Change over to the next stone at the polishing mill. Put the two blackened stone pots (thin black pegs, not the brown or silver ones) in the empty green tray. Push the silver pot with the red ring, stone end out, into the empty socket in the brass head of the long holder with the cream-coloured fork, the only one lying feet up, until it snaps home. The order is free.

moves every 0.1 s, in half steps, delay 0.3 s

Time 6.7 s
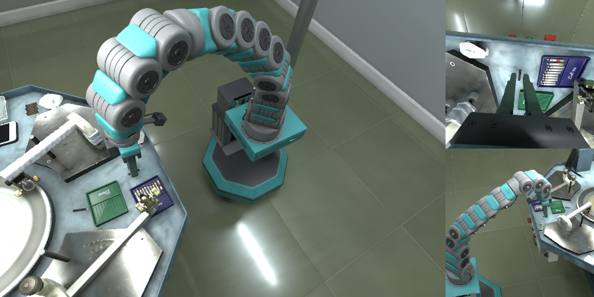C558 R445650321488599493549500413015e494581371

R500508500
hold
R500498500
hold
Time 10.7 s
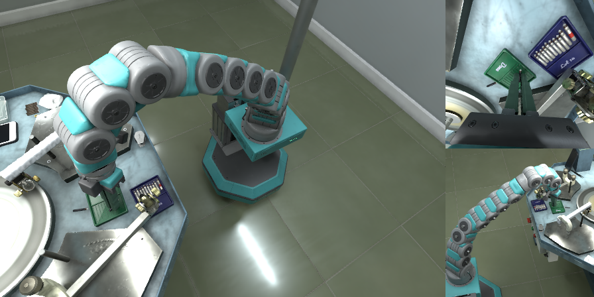C558 R438649298492598481592500460004e489590350

hold
hold
hold
hold
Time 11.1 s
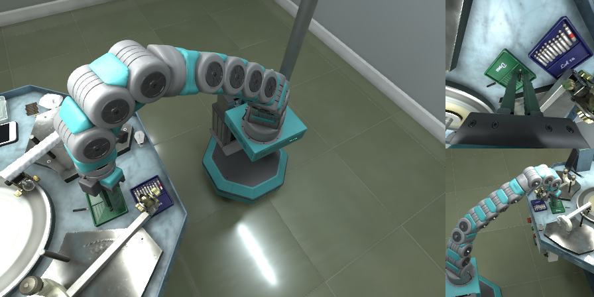C558 R438649298492598481592500460013e489590350

R496488501500504500500
R491480499498512501503e500500494
R480486497497530503500e498496494
R469494497496544506500e498500490
R462500495496552506500e499510481
R460500496496556506500e499516475
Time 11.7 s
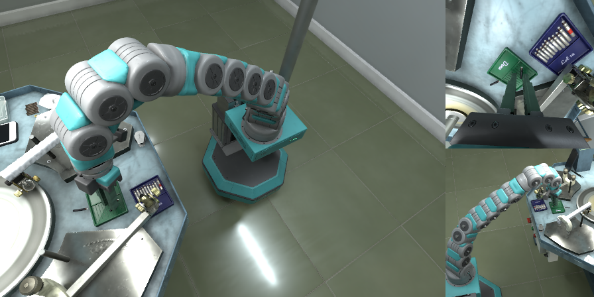C558 R435646298489598481587500450013e488590349

R459500494495558508500
R458498496495558508500
R460494496495556508500e492522462
R463498497496554508500e486520467
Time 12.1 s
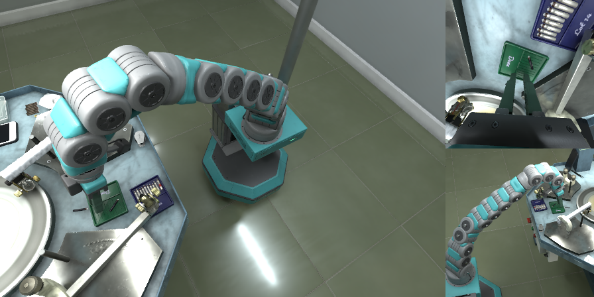C558 R427647297477596485559502419016e488593344

R468500499496544506500e484524470
R476498498495534504500e486524473
R487498499497520503500e490514485
R494500500499508503500e494504496
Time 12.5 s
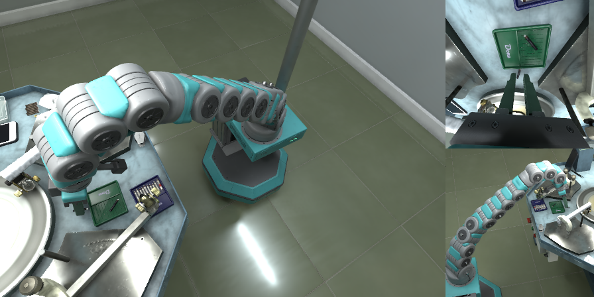C558 R418646296468595493524501403016e486598336

hold
R501498502500500500500
hold
hold
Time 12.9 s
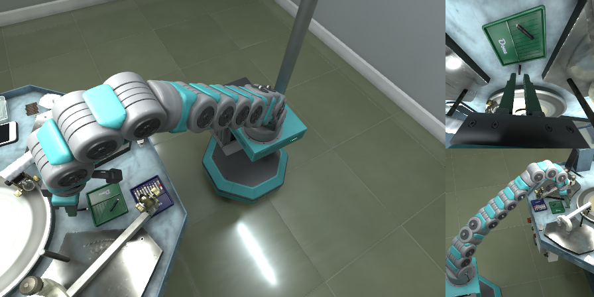C558 R417646295466594495514500401016e485599335

hold
hold
R503496501
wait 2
R501498502
